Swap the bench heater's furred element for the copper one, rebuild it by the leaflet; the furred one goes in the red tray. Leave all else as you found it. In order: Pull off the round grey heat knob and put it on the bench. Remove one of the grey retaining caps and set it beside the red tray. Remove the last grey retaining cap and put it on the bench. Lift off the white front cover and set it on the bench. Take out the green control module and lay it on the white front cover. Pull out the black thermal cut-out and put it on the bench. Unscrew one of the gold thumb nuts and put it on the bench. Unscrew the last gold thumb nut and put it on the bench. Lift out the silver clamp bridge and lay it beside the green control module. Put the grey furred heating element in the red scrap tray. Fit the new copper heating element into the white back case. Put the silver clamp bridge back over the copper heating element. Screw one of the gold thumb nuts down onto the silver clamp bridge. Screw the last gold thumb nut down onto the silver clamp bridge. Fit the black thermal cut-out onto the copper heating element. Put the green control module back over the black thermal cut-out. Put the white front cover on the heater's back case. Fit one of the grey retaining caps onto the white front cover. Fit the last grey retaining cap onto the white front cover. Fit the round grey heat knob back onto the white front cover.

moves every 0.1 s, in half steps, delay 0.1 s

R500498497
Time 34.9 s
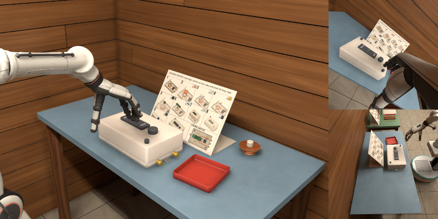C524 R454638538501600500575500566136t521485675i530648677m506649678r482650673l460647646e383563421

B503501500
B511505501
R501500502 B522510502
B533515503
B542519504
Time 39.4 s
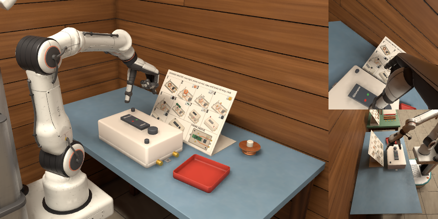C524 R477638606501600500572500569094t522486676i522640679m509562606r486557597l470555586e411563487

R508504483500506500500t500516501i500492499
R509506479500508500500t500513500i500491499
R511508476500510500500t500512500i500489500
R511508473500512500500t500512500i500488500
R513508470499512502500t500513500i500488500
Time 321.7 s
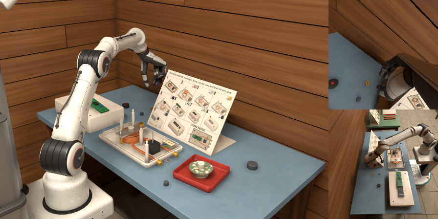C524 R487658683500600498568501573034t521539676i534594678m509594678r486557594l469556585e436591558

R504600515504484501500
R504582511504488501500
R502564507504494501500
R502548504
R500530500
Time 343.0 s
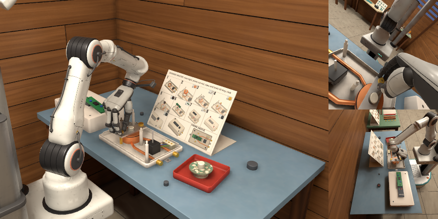C524 R454676594501600498427499432017t520547676i535584679m509586679r485561580l469559573e434573534

R501494498505418504500t500497500i499501499m500501499
R498494499503392502500t500497500i500501499m500501499
R500496500500392500500t500493500i500509499m500507499r500498503l500499502
R500496500500390500500t501495500i500510499m500507499r501496505l501496504
R498498499500390500500i500507500m500505500r500497509l501497507
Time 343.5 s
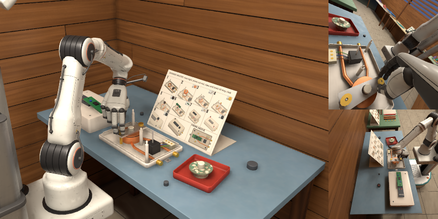C524 R454675594499600500508500400031t520540676i534592678m509593677r486559583l469557575e425571533

R498498496500388500500i500501500m500501500r500500506l501499504
R500498497500392500500r500500504l501500503
R500498497501392498500m500499500r500500503l500500502
R498498496501390498500r500500503l500500502
R497500498500392500500r500500503l500500502
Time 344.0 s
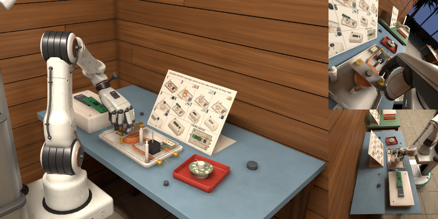C524 R454675594499600500591500457033t520540676i534594678m509594677r486558590l469556581e417564511

R497500498502394501500r500500503l501500502
R498500496503398500500l501500503
R499500494503404500500t501502500i500498500m500497500
R498502496503418500500t501504500i500496500m500496500l500500502
R500500497504432501500m500496500
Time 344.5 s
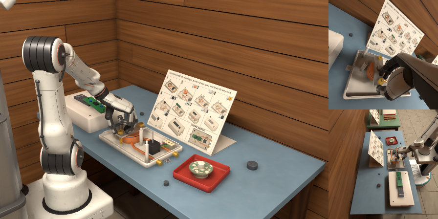C524 R453676593500600498589501546029t521541676i534592678m509591678r486558593l470556584e414563484

R500500497503440502500t500503500i500496500m500496500
R501498498504454501500t500503500i500496500m500496500
R503496500504476501500m500496500
R501498498503494500500t500503500i500496500m500496500
Rt500498500i500496500m500496500
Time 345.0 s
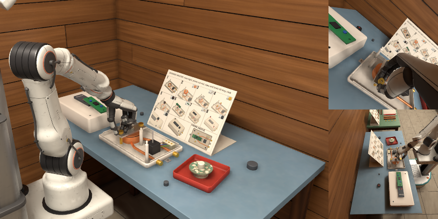C524 R453676593500600499568501573020t521545676i534586678m509585678r486558593l470555585e411565477

R501500498500512500500m500499500
R501500498500534500500i499496500m500501500
R501500498500550500500t500504499i499499499m500498499
R501498498498556499500t501511498i499496499m500495498r500500497l501500497
R501500498498570499500t501517496i498494498m500491497r500500496l501501496
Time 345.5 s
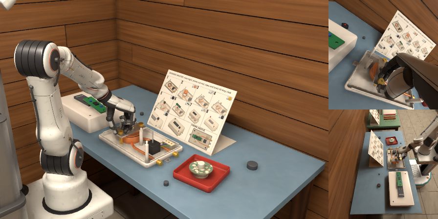C524 R454676593500600500589500546018t521544676i534584678m509584678r486557593l470555584e414564482

R500500500498586499500t502517496i498492498r500500496
R502500501497596500500t502517495i498492497m499491496r500500496l501501496
R502500501497604500500m499491496r500500496
R502500501497608500500r500501496l501501497
R503498502496610502500i499493498r500501496l500501497
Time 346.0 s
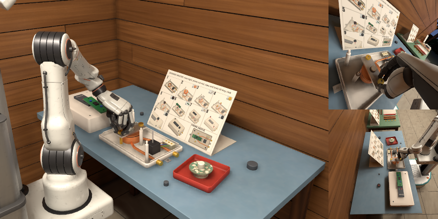C524 R453676593500600502590500457016t520546676i533582677m509583678r486558586l470557578e417564510

R503498502496608502500
R503498502497608500500r499501496l500501497
R503498502499606502500
R504498501500608503500t505516496r499501497l500501497
R504498501500610503500
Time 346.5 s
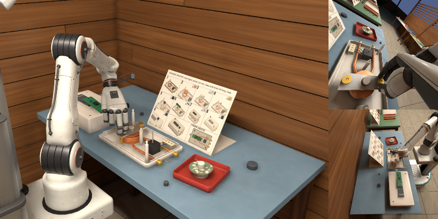C524 R454676593501600500510500400015t519547676i534582678m509584678r486559581l469559574e424571533

R504498501500610503500r500502498l500501498
R504498501500608503500t503509498i499496499m500494498r500501500l500500499
R504498501502606501500t499500500i500499500m500499500r500500501l500500501
R503496500503568502500t499498500i500500499m500501500r500499501
R503496500505482504500t500498500i500501500
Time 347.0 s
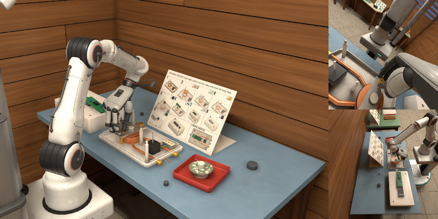C524 R454676593501600498427499432018t519546676i534584678m509587679r486559581l469559573e434573534

R502496501505414504500t500497500i499502500m500501499
R500494500502392501500t500497500m500501499
R500494500500390500500t501494500i500508499m500507499r500499503l501498503
R500496500500390500500t502497500i500508499r500499505l501499504
R498498499500390500500i500506500m500504500l501497507
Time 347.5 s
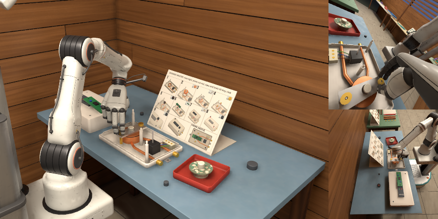C524 R454675594499600500511500401031t520540676i534592678m509593678r486558584l469558576e425571533

R500498497500390500500t501500500r500497505l500499505
R500498497501390498500r500497505l500500504
R498498496501392498500r500498504l501500502
R497498498500390500500r500500503l501500502
R498500499502390501500r500501502
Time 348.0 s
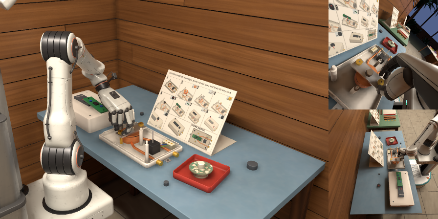C524 R454675594500600499591500459032t521540676i533593678m509593678r486555591l470556582e417564511

R498500496502394501500r500501502l500499502
R498500496503396500500r500501502
R498500496503404500500t501502501i500496500m500496500r500501502
R498500496504422501500t501503501i500495500m500495500l501500501
R500500497504434501500t500504500i500495500m500495500
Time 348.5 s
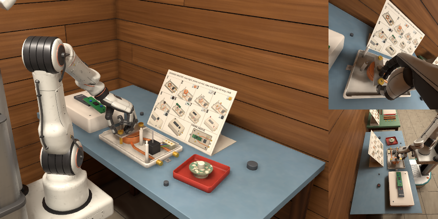C524 R453676593500600498588501547027t521542677i533590678m509590678r486557594l469555584e414563484

R500500497504440501500t500505500i500495500m500495500
R501498498503454500500t500505500i500495500m500495500
R501498498503478500500t500504500i500495500m500495500
Rt500500499i500494500m500500499
Rt500500499i500494499m500500499
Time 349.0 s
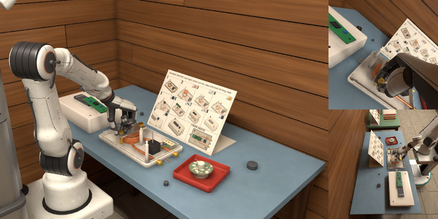C524 R453676593500600499568500573018t521545677i534584679m509585679r486557594l470556585e411565477

Rt500508498i500497499m500496498r500500499l500500499
R501500498500514500500t501513497i499497498m500493498r500500496l500500496
R501500498500536500500t501515497i499496498m500492498l501500496
R501498498500552500500i498494498r500500496l501501496
R503498500498558499500t502516495i498493497m499492497r500500496l501501496
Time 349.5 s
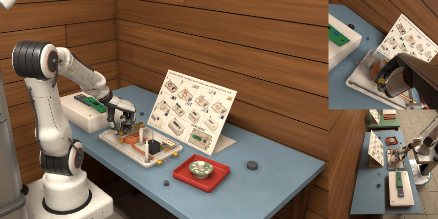C524 R453676593499600500584500555015t521547677i534583678m509584678r486557590l470556581e413564480

R502498501498570499500t502518494i498491497m499491496r500500496
R502498501498586499500r500501496l500501497
R504498501497596500500r500501496l500501497
R504498501497606500500t501518495r499501496l500501497
R504498501497608500500
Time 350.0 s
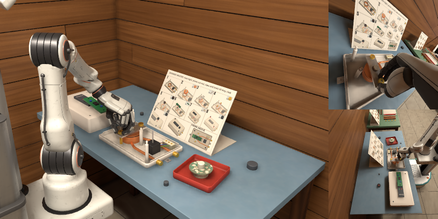C524 R453676594500600501597500474014t521547677i534582678m508583678r486557584l470558575e416563505

R504496501497606500500i498493497m500493497r499501497l500501497
R503496500496608502500
R503498500496608502500
R503498500499610502500t504519495i499493498r500502499l500501499
R503496500499610502500
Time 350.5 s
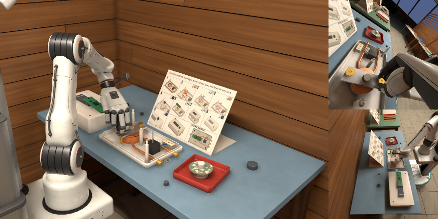C524 R454676594501600500527500404014t520548677i533582678m508584678r486559580l469559573e422570531

R503496500499608502500
R503496500500606503500t503517494i498492497m500491496r500502499
R504496498502608501500t502508498i499495499m500495498r500501500
R504496498502608501500t500499500i500499500m500499500r500499500
R503494500503560502500t500498500i500501500m500501500
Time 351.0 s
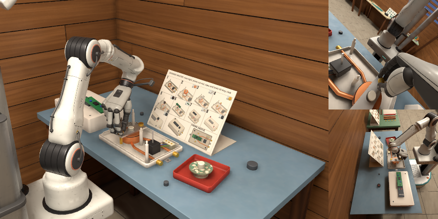C524 R454676594501600498431499428016t521548677i534584679m509586679r486560580l469560572e434573535

R501494498505470504500t500498500i500501499r500499500
R500494500503410502500t500498500i499502499m500501499
R500494500502392501500t500497500m500502499
R500496500500392500500t500493500i500508500m500507499r500499505l501498505
R498498499500390500500i500509500m500507499l500498504
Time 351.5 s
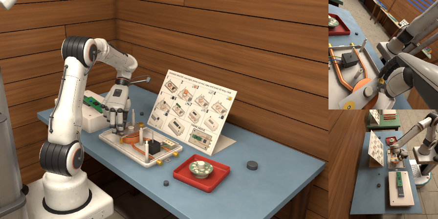C524 R454675594499600500492500400024t520543677i534588678m509590678r486559581l469559573e427572535

R498498499500388500500t501496500i500506500m500504500l501497508
R498496496500390500500i500501500r500499508l500499505
R498498496501390498500m500499500l500500504
R500498497501394498500r500499506l500500502
R500498497501392498500r500500503l501500502
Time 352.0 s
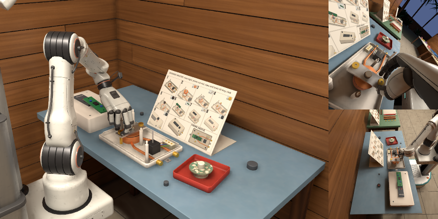C524 R454675594499600500582501443033t521539677i534593678m509594678r486557592l469557581e417565516

R498500496501392498500l501500502
R498500496500392500500l501500502
R497500498502398501500l500499502
R498500496504406501500t500505500i500496500m500496500
R498500496504424501500m500495500l500499501
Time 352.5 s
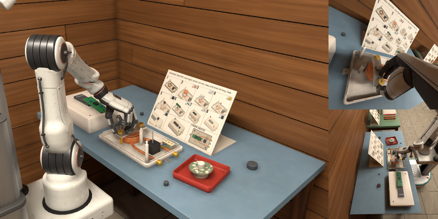C524 R453676594499600498593501536031t521540677i534593678m509593678r486557593l469556584e415563487

R500500497503436500500t500505500i500495500
R501500498503442500500t500505500i500495500m500495500
R502498497504458501500t500501500m500495500
R501498498504482501500t500499500i500495500m500495500
Ri500495500m500495500
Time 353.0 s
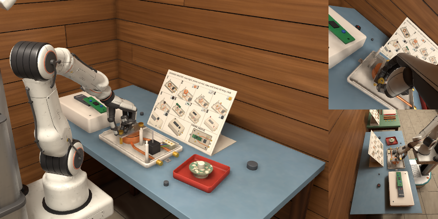C524 R453676593500600499569501573019t522545677i534585678m509585678r486557593l469555585e411565477

Ri500495500m501500500
R501500498500516500500i500495500m500501500
R500500497500538500500t500506499i499498499m500497499l501500499
R501500498500552500500t501513497i498496498m499493498r499501496l501501497
R501500498498558499500t502519494i498493496m500490496r500500496l501501496
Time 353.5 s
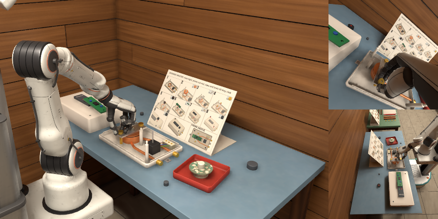C524 R453676593499600500584500554016t522546677i534582678m509584678r486557592l470556584e413564481

R501500498498572499500i498491497r500500496
R503498500498588499500t501517495i498490497r500500496l501501496
R502498501497598500500t500517495r500500496
R502498501497604500500i498491497r500501496l501501497
R502498501497608500500r500501496l500501497
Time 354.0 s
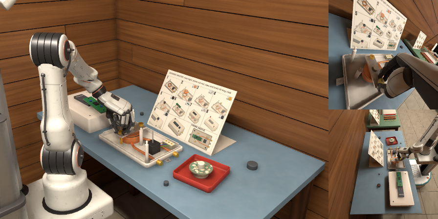C524 R453676594500600501596500473015t521546676i534581678m509583678r486558586l470557578e416563505

R502498501496608502500
R504496501498606503500r499501496l500501497
R504496501499610502500
R502496501499608502500i498492497m499491496r499501497l500501497
R503496502499608502500
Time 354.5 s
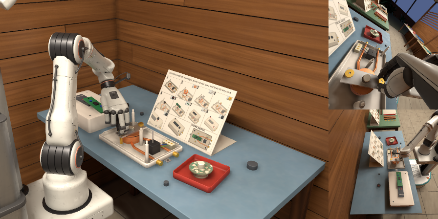C524 R454676594501600500525500403015t520547676i534582678m509584678r486559581l469559574e423570531

R504496501500606503500t503517495m499490496r500502498
R503496500502608504500t502516496
R503496500503610502500t501507498i499496499m500495498r500501500
R503496500502606501500t500499500i500499500m501500500r500499501
R502494501503550502500i500501500m500501500l500500501
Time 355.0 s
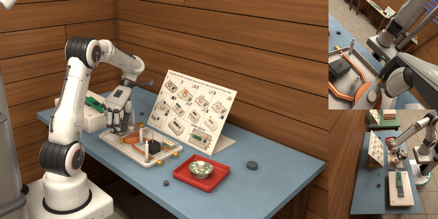C524 R454676593501600498430499428016t521547676i534583679m509585678r486560580l469559572e434573535

R502494501505462504500t500498500m500501500
R502494501505406504500t500498500i500501499m500501499
R500494500502390501500t500496500i500502499m500503499
R501496498500390500500t500494500i499509499m500508499r500500504l500499502
R500496500500390500500t500496500i499510499r500499505l501497507
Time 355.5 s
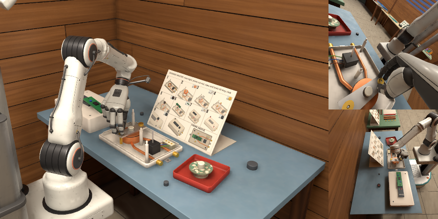C524 R454675594500600500494500400025t521542676i534588678m509590678r486559581l468559574e426572535

R500498500500390500500t501498500i500506500m500504500l501498504
R500498497500390500500r500498508l502497505
R500498497500388500500i500499501m500499500l501498504
R500498497501390498500r500499506l501498504
R498498496503390500500i500499500
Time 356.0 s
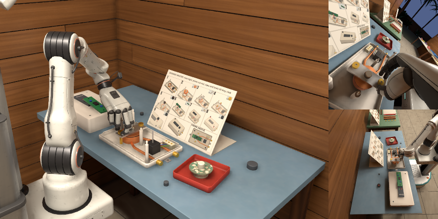C524 R454675594500600499583500445032t521540676i534594678m509594678r486557592l470555582e417565516

R498498496502392501500r500500502l500500502
R497500498502392501500l500501502
R498502499503396500500
R500502497503408500500t500504500i500495500m500495500
R498500496503424500500
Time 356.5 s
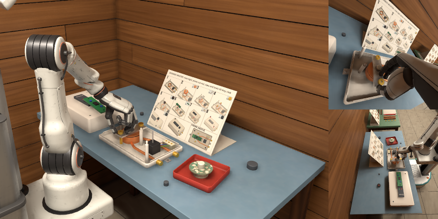C524 R454676594500600498593501538030t521541676i534592678m509593678r486557593l470555584e415563487

R498498496504438501500i500495500m500495500
R500498497503442502500t500503500i500495500m500495500
R501498498504458501500t500503500i500495500m500495500
R503498500t500503500i500495500m500495500
Rt500499500i500495500m501500500
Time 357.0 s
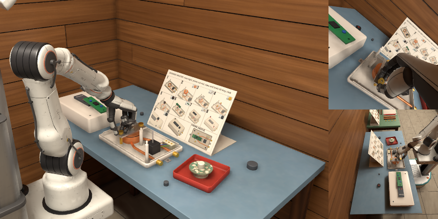C524 R453676593500600499569501573018t522545677i534584678m509585678r486557593l470555584e411565477

Rt500501500i499499500m500499500
Rt500509498i499497499m500496498r500501498l501500498
R501500498500516500500t501517495i498495497m499492496r500500496l501501496
R501500498498538499500t501518495i499493497m499492496r500500496
R501498498498552499500t501518494i498492497m499491496r500500496l501501496
R503498500498554499500t501520494i498490497m500491496r500500496l501501497
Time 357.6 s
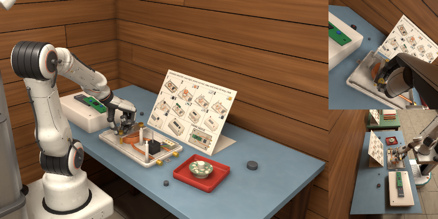C524 R453676593500600500581500558015t522547676i534583678m508584677r486557590l470556581e413564481

R502498501498554499500t502522492i498489496m500490495r500500496l501501497
R503498500498554499500t502523492m500490496r499501496l500501497
R503498500498554499500r499501496l500500497
R502498501497554500500r499501496l500501497
R502498501499554502500
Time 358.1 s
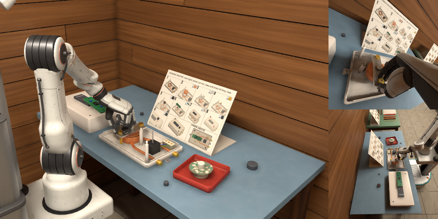C524 R453676593500600500600500510014t522547676i534582677m509583677r486557584l470558576e416562496

R503496500499552502500r500502497l500501497
R503496500497552500500
R503498500497554500500
R503496500500554500500r499502499l500501499
R503496500500554500500
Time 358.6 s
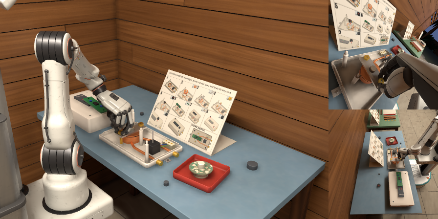C524 R453676594500600500591500459014t522547676i534582677m509583677r486559580l469559572e417564512

R503496500499552502500
R504496501499554502500
R503496500499554502500
R503496500499554502500
R503496500499556502500
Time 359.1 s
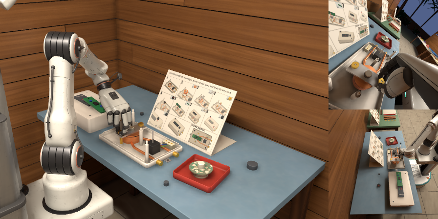C524 R453676594501600500560500420014t520547676i534582677m509584678r485561579l469560572e420568526

R503496500500554500500
R503496500502554501500
R503496500502554501500
R501496498500554503500t507522493m499487494
R501496498500554503500
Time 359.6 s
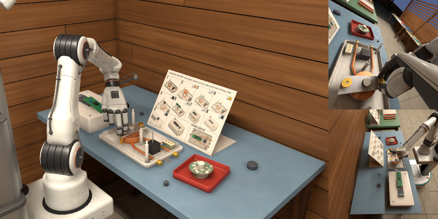C524 R454676594501600499512499401014t517548676i534581677m509585678r485561579l469560572e425572534

R501494498502556501500
R500494500502554501500t509522493
R500494500502544501500
R498496499502530501500t509522493i497490497m499482492
R496498499502520501500t504518494m499480491
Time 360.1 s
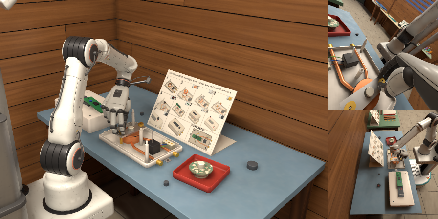C524 R455676594501600499467500406012t522551675i534580677m509588679r485561579l469560572e430573536

R500498497500500500500
hold
R497500500
hold
hold
R500498497500500500500
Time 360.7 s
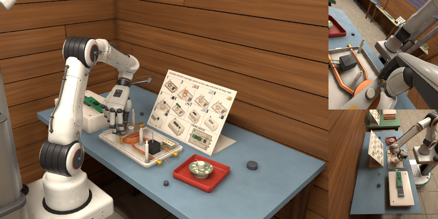C524 R455676593502600499465500406011t522551675i533579677m509588679r485561579l469560572e430573536

hold
Ri499494498m499480490
R500500500
hold
R500498497500500500500t503518494i499496499m500479490
hold
Rt502515495i500499499m499480491
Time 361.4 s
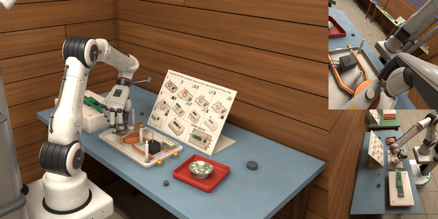C524 R455675593502600499465500406001t524557674i532574676m509584677r485561579l469560572e429573536

R503506500t499511496i500498499m499489496l501499501
Rr501500501l500499501
R502506501t500508497i499500500m500491497r501500502l500499502
R500508503500500503500t499497501i501509502m500499499r501499502l500499502
Rt498485502i502518502m500508500r500499507l501498506
R502508501502498501500t497482503i502518502m500510500r499497512l502497510
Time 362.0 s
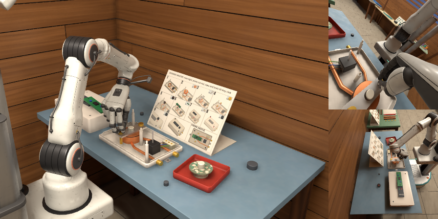C524 R455675593501600499464499407003t524557673i533578676m509585677r487560582l468558574e430573536

Rt497478504i500512501m500510501
Ri500505501m500505501l501499506
R500498497t500497500m500501500r500500502
Rt500502500m500499500
hold
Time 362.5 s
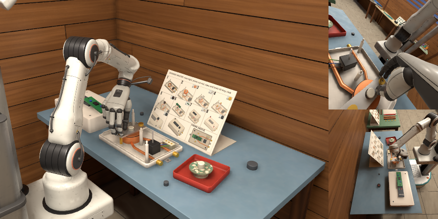C524 R455676594501600499465500406037t521537677i534594678m509595678r486557594l470555585e430573536

hold
R500496497
R500494497
R501488498502494501500
R501482498502486501500
R500480497500466500500
